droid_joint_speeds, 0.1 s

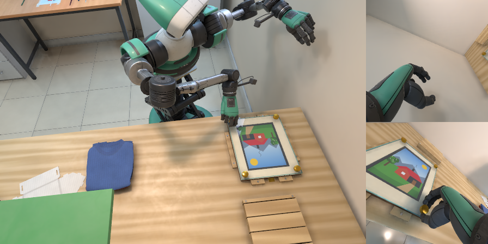R joints 123 9 -108 105 -106 95 -50, 483 29 39, -1 0 -100, 83 -56 0, 21, tips 14 28 124, 24 67 125, 6 61 125, -10 40 66, -22 39 60. L joints 150 105 -98 135 66 -51 7, 504 365 330, 72 24 -65, -68 42 -60, 43, tips 15 -18 125, 24 -76 125, 6 -76 125, -10 -41 66, -21 -39 60. Torso joints 135. Base. Camera 877 -461 922, -49 28 -82, 58 82 -6

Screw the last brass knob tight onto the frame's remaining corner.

[-0.09, -0.57, -0.03, -1.06, 1.00, 0.67, 1.46, 0.98, 0.009, 0.073, -0.033, -0.002, -0.034, -0.012, -0.010, -0.042, -0.014, 0.000, 0.000, -0.010, 0.000, 0.000, 0.000, 0.00, -0.01, 0.01, 0.01, -0.01, -0.01, 0.02, 0.55, 0.000, 0.000, 0.000, 0.000, 0.000, 0.000, 0.000, 0.000, 0.000, 0.000, 0.000, 0.000, 0.000, 0.000, 0.000, 0.000, 0.000, 0.000, 0.00]
